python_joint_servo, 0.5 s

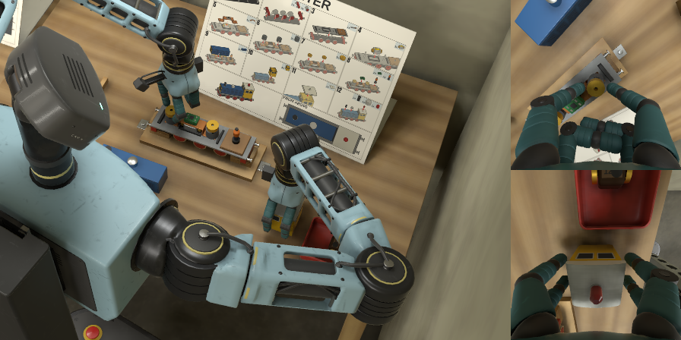R joints 74 67 -89 125 76 -82 -131, 382 -238 39, 0 0 -100, -99 -16 0, 78, tips 18 -47 131, 19 47 131, -19 47 131, -19 -47 131. L joints 117 17 -126 99 -66 61 127, 447 51 91, 0 0 -100, 51 86 0, 29, tips 19 22 131, 19 -23 131, -19 19 81, -19 -12 104. Torso joints 676. Base. Camera -388 -540 1459, 48 24 -84, 52 -85 6
right.servo_j([1.286, 1.174, -1.548, 2.181, 1.334, -1.438, -2.283])
right.gripper.move(0.078)
right.move_thumb(0.018, -0.047, 0.131)
right.move_index(0.019, 0.047, 0.131)
right.move_middle(-0.019, 0.047, 0.131)
right.move_ring(-0.019, -0.047, 0.131)
left.servo_j([2.037, 0.293, -2.201, 1.729, -1.152, 1.067, 2.217])
left.gripper.move(0.029)
left.move_thumb(0.019, 0.022, 0.131)
left.move_index(0.019, -0.023, 0.131)
left.move_middle(-0.019, 0.019, 0.081)
left.move_ring(-0.019, -0.012, 0.104)
torso.move(0.676)
base.move(0.000, 0.000, 0.000)

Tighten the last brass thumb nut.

right.gripper.move(0.079)
right.move_thumb(0.018, -0.048, 0.131)
right.move_index(0.019, 0.048, 0.131)
right.move_ring(-0.019, -0.046, 0.131)
left.servo_j([2.042, 0.294, -2.207, 1.734, -1.151, 1.058, 2.264])
left.gripper.move(0.017)
left.move_thumb(0.019, 0.016, 0.131)
left.move_index(0.019, -0.015, 0.131)
left.move_middle(-0.019, 0.021, 0.085)
left.move_ring(-0.019, -0.021, 0.091)
